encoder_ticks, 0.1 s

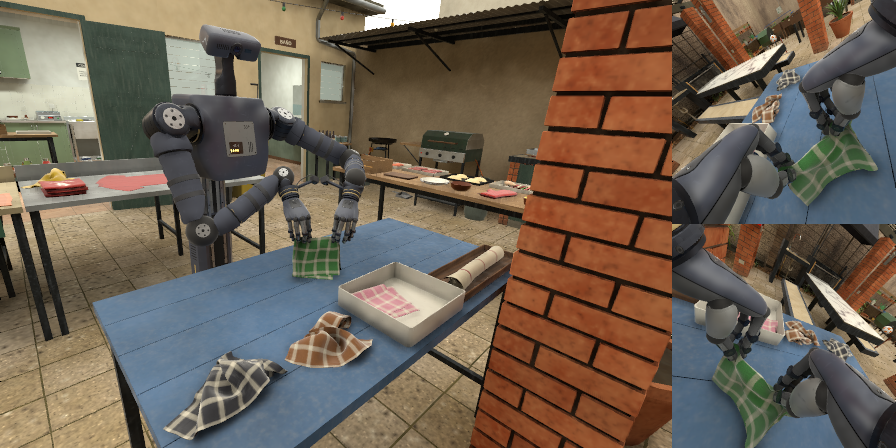R joints 23 2 -65 115 -24 -116 85, 407 25 124, 15 9 -98, 86 -50 9, 0, tips 16 41 124, 22 53 126, 5 51 125, -12 46 119, -28 49 109. L joints 51 48 -69 107 -102 48 172, 477 94 124, -9 -15 -99, -51 86 -8, 0, tips 18 -37 124, 22 -52 126, 7 -47 124, -13 -46 121, -27 -49 109. Torso joints 763. Base. Camera 1105 -740 529, -57 75 -32, 79 62 4
2306,2072,1313,3357,1779,733,3010,0,16,41,124,22,53,126,5,51,125,-12,46,119,-28,49,109,2633,2598,1263,3261,885,2592,4003,0,18,-37,124,22,-52,126,7,-47,124,-13,-46,121,-27,-49,109,763,0,0,2048

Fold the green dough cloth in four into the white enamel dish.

2333,2080,1327,3373,1804,739,2972,0,21,80,101,19,28,114,5,41,119,-12,47,119,-28,50,109,2483,2534,1497,3275,797,2729,4003,0,20,-76,103,18,-26,113,5,-39,120,-13,-46,121,-27,-49,109,763,0,0,2048
